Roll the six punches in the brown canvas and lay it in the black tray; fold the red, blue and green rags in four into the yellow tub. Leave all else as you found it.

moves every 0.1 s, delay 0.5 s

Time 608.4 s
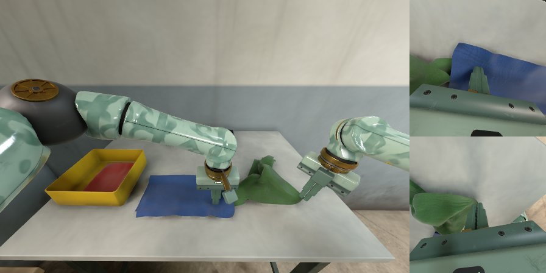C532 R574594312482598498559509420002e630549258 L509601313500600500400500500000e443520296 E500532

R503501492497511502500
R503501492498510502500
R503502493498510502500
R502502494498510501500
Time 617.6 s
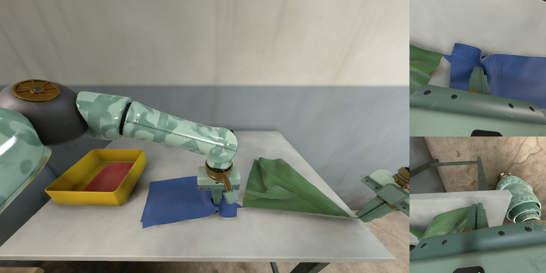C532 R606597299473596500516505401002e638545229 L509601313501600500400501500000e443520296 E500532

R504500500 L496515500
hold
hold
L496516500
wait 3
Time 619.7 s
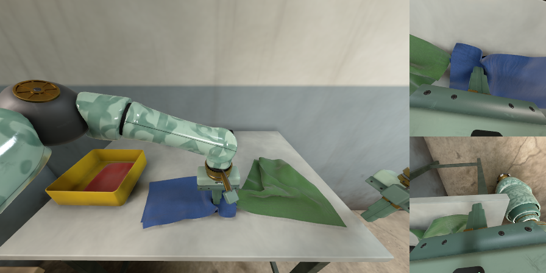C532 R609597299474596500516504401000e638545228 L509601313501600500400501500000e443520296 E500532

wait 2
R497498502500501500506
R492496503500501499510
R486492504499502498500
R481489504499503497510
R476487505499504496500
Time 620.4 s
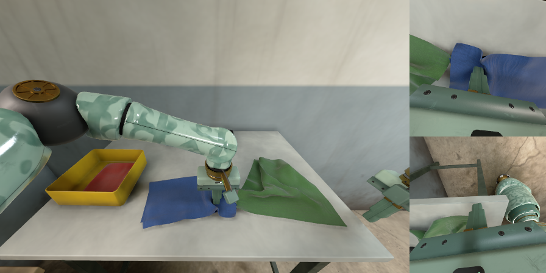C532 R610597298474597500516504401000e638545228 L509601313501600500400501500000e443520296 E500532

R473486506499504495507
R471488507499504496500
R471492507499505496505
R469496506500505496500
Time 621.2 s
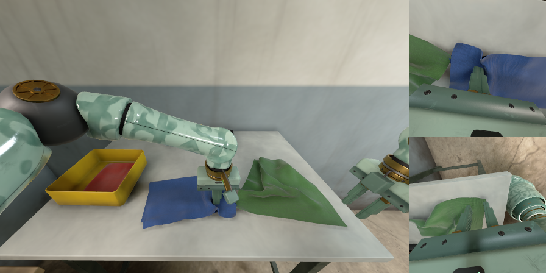C532 R596589301482598501509502400027e637546236 L509601313501600500400501500000e443520296 E500532

R467502507500505496505
R468502506501505496500
R468502506501505496503
R469504506500504496500
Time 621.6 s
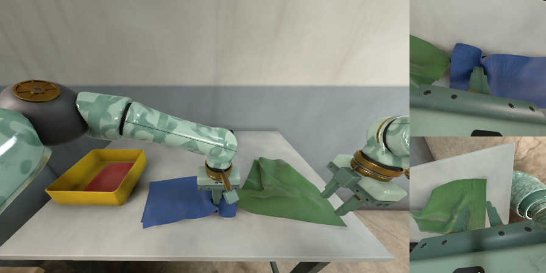C532 R582588303489599502502502400037e634547248 L509601313501600500400501500000e443520296 E500532

R469507505500503497500
R470511503
R471515502
R479518502500500500500
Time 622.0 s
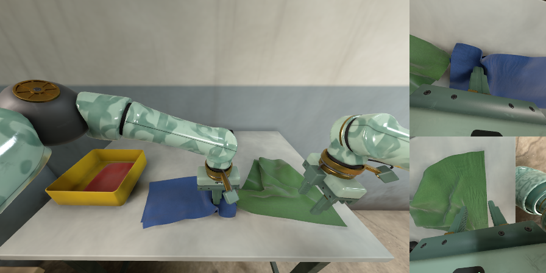C532 R569589305495600503494503400047e628547261 L509601313501600500400501500000e443520296 E500532

R487519502
R494516501
R498512501
hold
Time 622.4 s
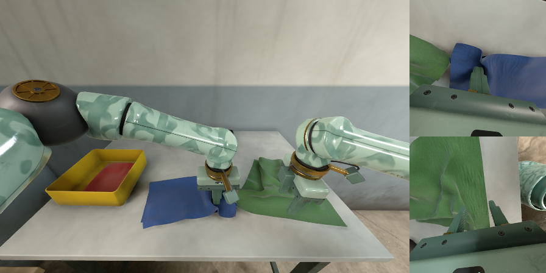C532 R555592307500600503490504401050e619547273 L509601313501600500400501500000e443520296 E500532

R500503501
hold
hold
hold
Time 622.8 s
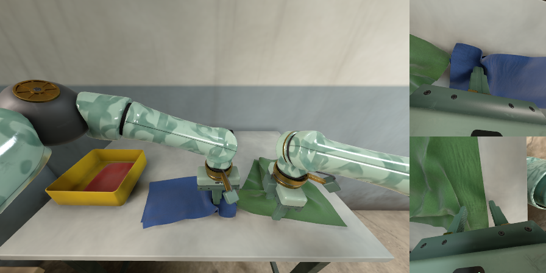C532 R549599307501600503489504401050e615551277 L509601313501600500400501500000e443520296 E500532

R499501501
R499503501
R500504502
R500503502
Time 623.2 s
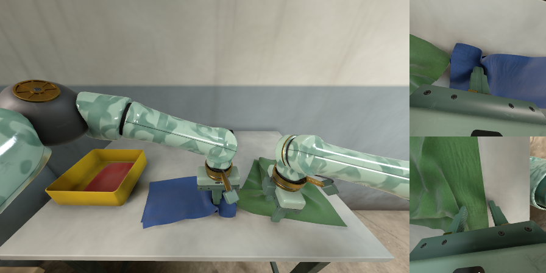C532 R549601307500600504489504401050e615552277 L509601313501600500400501500000e443520296 E500532

R500503502
R500504502500500500496
R500503503
R500503504501500500493
R501503506
R500503505501500500495
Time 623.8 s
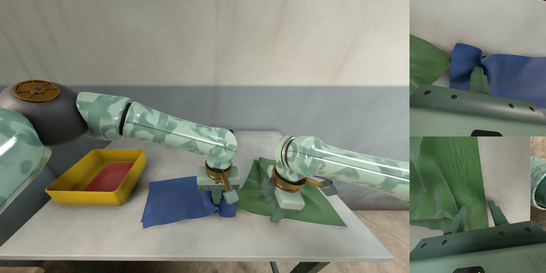C532 R549601307500600503489503401050e615553277 L509601313501600500400501500000e443520296 E500532

R500503506
R500503506501500500494
R500503506502500500500
R500503506502500500496
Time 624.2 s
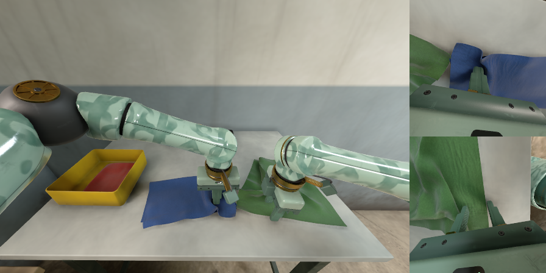C532 R549601307500600503490503401043e615553277 L509601314501600501400501500000e443520296 E500532

R500503506
R500503506502501499494
R500503507
R500503506502500500496
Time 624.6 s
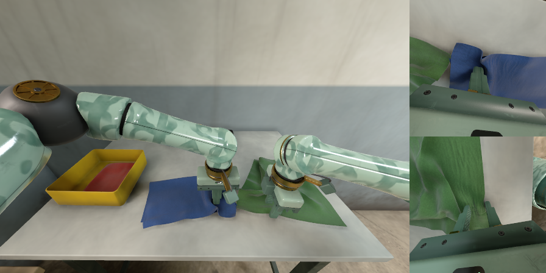C532 R549601308500600503490503401033e615553277 L509601314501600501400501500000e443520296 E500532

R500503506
R500503506502500500495
R500503506
R500502506502501500495
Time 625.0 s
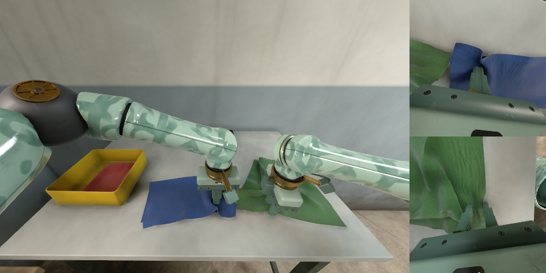C532 R549601309501600504489504401025e615553278 L509601314501600501400501500000e443520296 E500532

R500503506503501500500
R500503505503500500497
R500503505503500500500
R500503505503500500497
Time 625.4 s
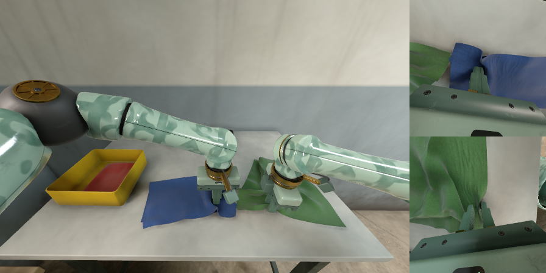C532 R549601310501600506490506401017e615553278 L509601314501600501400501500000e443520296 E500532

R500503506504500499500
R500503505503500499495
R500503506502500500500
R500502506
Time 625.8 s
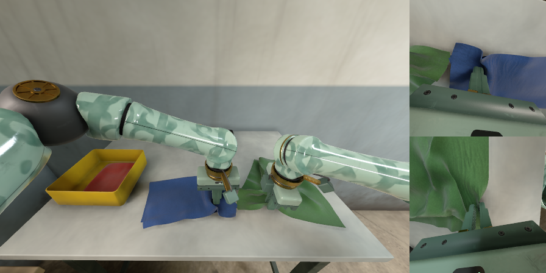C532 R549601311501600509489509401011e615554277 L509601314501600501400501500000e443520296 E500532

R500502506501500500500
hold
hold
R499503502
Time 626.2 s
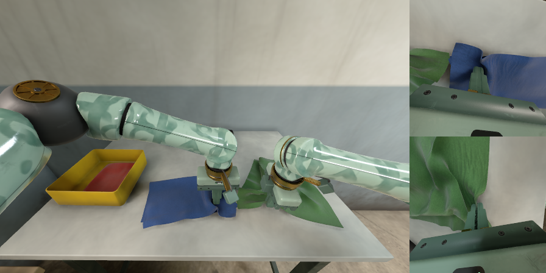C532 R550601312502599513489513401002e615554277 L509601314501600501400501500000e443520296 E500532

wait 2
R501500501
R502498500
R502496499
R502495499
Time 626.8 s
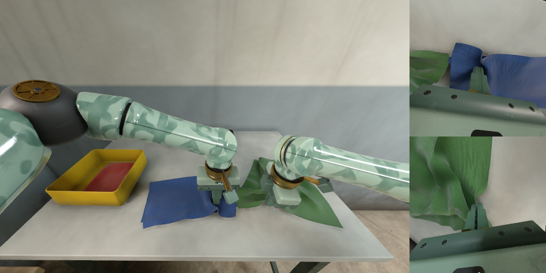C532 R550601313502599514490514401002e615554277 L509601314501600501400501500000e443520296 E500532

R501497500
hold
hold
hold
hold
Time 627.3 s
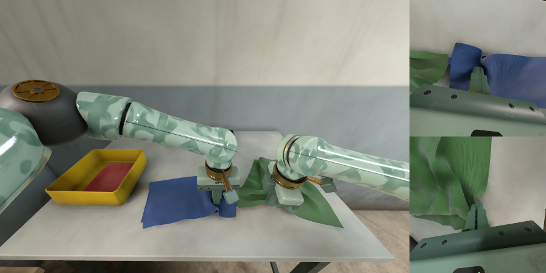C532 R550600312501599514490514402002e616553276 L509601313501600500400501500000e443520296 E500532

R500501501
R502501501
R503501501
R503501500
R503501500
R504500501
R504500501
R504501501
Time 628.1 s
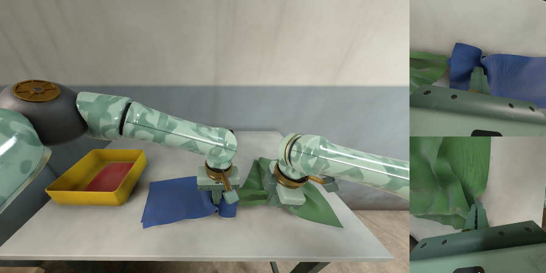C532 R551599312501599514490514402002e616553276 L509601313501600500400501500000e443520296 E500532

R504501501
R504501501
R504501500
R505501500
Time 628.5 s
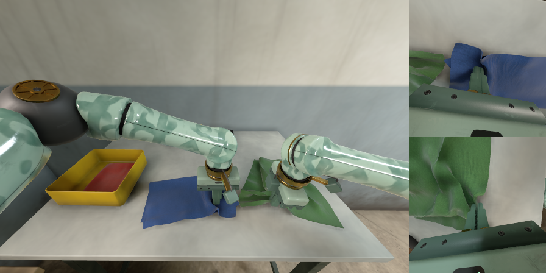C532 R553599312501599514490514402002e617553275 L509601313501600500400501500000e443520296 E500532

R505501501
R505501501
R506501501
R507501501
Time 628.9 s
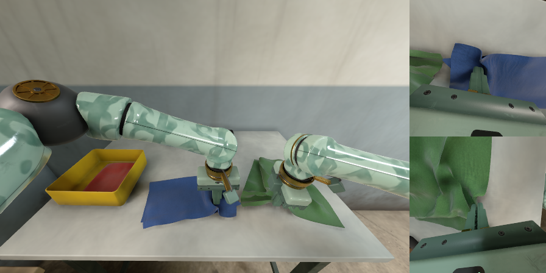C532 R554599312501599514490514402002e618553274 L509601313501600500400501500000e443520296 E500532

R507501502
R507501502
R508500501
R508500501
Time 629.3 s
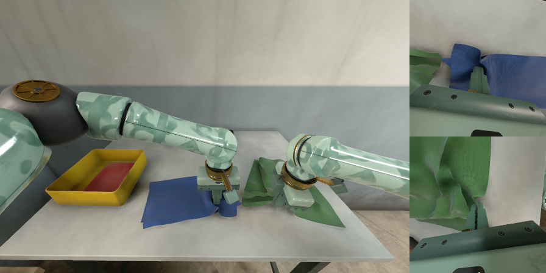C532 R555599311501599514490514401002e619553272 L509601313501600500400501500000e443520296 E500532

R508500502
R509501502
R510501501
R510500501
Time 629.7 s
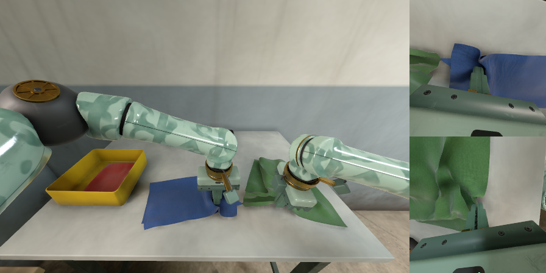C532 R556600311500599514490514401002e620553271 L510601313502600500400502500000e443520296 E500532

R510500502
R509501502
R510501502
R510500501
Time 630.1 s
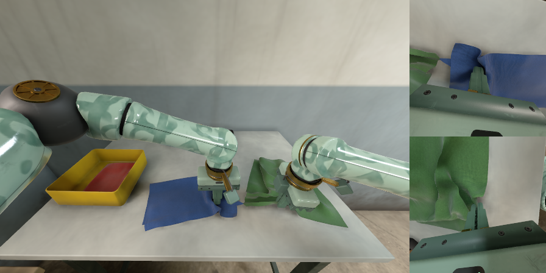C532 R557599311500599513490513401002e621553270 L510601313502600500400502500000e444520296 E500532

R510500501
R511501501
R511501502
R511501502
